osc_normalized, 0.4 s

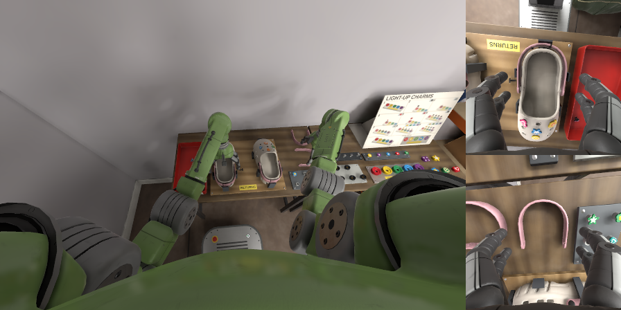R 495 -452 58, 0 0 -100, -100 7 0, 116, tips 19 -66 147, 18 66 147, -18 66 147, -18 -66 147. L 422 9 117, -17 0 -99, -5 100 1, 116, tips 19 66 147, 18 -66 147, -18 -66 146, -18 66 147. Base. Head -5 60. Camera 100 -7 779, 50 -4 -87, -9 -100 0

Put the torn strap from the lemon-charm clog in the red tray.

[0.000, 0.000, 0.000, 0.000, 0.000, 0.000, -0.84, 0.000, 0.000, 0.000, 0.000, 0.000, 0.000, 0.000, 0.000, 0.000, 0.000, 0.000, 0.000, -0.001, -0.029, -0.008, -0.008, 0.005, -0.049, -0.83, 0.000, 0.000, 0.000, 0.000, 0.000, 0.000, 0.000, 0.000, 0.000, 0.000, 0.000, 0.000, 0.000, 0.000, 0.000, 0.000, 0.000]
